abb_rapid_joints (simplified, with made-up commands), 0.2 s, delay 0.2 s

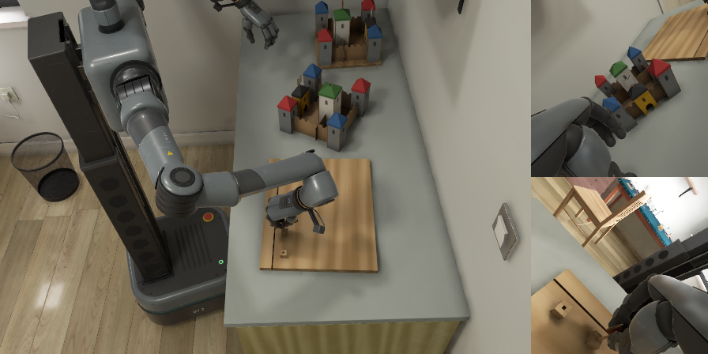R joints 5 87 -25 102 114 -95 -151, 342 -440 78, 9 22 -97, -93 37 0, 0, tips 17 38 123, 24 55 124, 6 55 124, -13 40 61. L joints 37 96 -50 132 86 -37 1, 488 231 192, 1 0 -100, -67 74 0, 45, tips 17 -16 123, 26 -78 124, 6 -78 124, -15 -78 121. Torso joints 698. Base. Camera 155 -1202 1232, 13 63 -77, 95 -29 -8
T_ROB_R: MoveAbsJ [4.6,87.1,-24.8,102.2,113.9,-95.0,-151.4], v10, fine, tool0;
T_ROB_R: g_MoveTo 0.4;
T_ROB_R: Set_thumb [16.9,37.8,122.9];
T_ROB_R: Set_index [24.2,54.7,124.5];
T_ROB_R: Set_middle [5.6,54.8,124.4];
T_ROB_R: Set_ring [-13.2,40.2,61.0];
T_ROB_L: MoveAbsJ [37.3,96.5,-49.9,132.4,86.3,-36.5,0.5], v10, fine, tool0;
T_ROB_L: g_MoveTo 45.4;
T_ROB_L: Set_thumb [17.1,-16.1,123.4];
T_ROB_L: Set_index [26.4,-77.8,124.5];
T_ROB_L: Set_middle [5.6,-78.2,124.4];
T_ROB_L: Set_ring [-15.4,-78.4,121.3];
Set_torso [698.4];
Set_base [0.0,0.0,0.0];

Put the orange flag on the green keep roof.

T_ROB_R: MoveAbsJ [4.2,89.0,-23.4,103.2,115.9,-95.5,-151.0], v40, fine, tool0;
T_ROB_R: g_MoveTo 0.0;
T_ROB_R: Set_thumb [17.6,43.4,121.2];
T_ROB_R: Set_index [24.1,52.1,123.3];
T_ROB_R: Set_middle [5.6,53.2,123.4];
T_ROB_R: Set_ring [-13.3,42.1,57.6];
T_ROB_L: g_MoveTo 45.6;
T_ROB_L: Set_thumb [17.1,-15.8,123.4];
T_ROB_L: Set_index [26.2,-78.0,124.5];
T_ROB_L: Set_ring [-15.6,-79.1,121.3];
